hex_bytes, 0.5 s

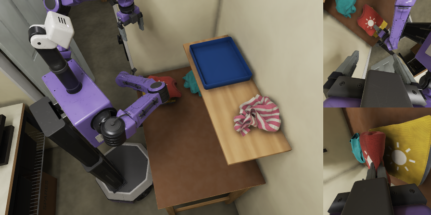R -151 1112 842, 76 63 16, -61 78 -13, 8. L -198 693 861, 0 100 -1, -74 0 -67, 94. Base. Camera 1223, -7 85 52, 100 8 0

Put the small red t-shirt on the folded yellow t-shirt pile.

7FF9C77D79667F17F1F23800800800800800800000800800800
